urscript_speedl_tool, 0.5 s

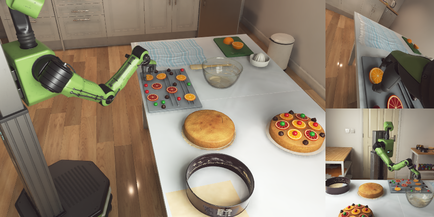R -86 876 1469, -1 100 1, 45 -1 89, 35, tips 15 13 124, 15 83 126, 6 43 69, -10 41 61. Base. Camera 907, 0 61 80, 100 0 0

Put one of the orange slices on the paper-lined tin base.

speedl(in_tool([-0.103, -0.047, -0.127, 0.07, -0.05, 0.23]), a=5)
rq_move(202)
set_thumb([0.000, 0.000, 0.000])
set_index([0.000, 0.000, 0.000])
set_middle([0.000, 0.000, 0.000])
set_ring([0.000, 0.000, 0.000])
set_base([0.000, 0.000, 0.000])
